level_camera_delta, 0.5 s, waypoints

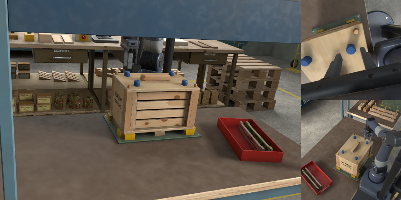R -70 356 1432, 1 100 0, -36 0 93, 46. Base. Camera 635, 3 34 94, 99 -10 0

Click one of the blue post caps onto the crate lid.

R500538500500500500500
